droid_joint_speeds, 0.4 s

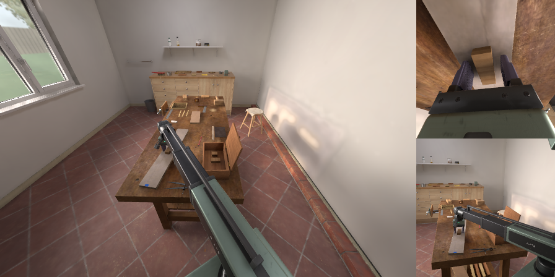R joints -1 185 185 0 -90 39, 820 15 34, 0 0 -100, 62 79 0, 55. Torso joints 607. Base. Camera 33 128 645, 72 -39 -57, -47 -88 0

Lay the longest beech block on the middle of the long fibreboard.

[0.00, 0.000, 0.000, 0.00, 0.00, 0.00, 0.41, 0.031, 0.000, 0.000, 0.000]
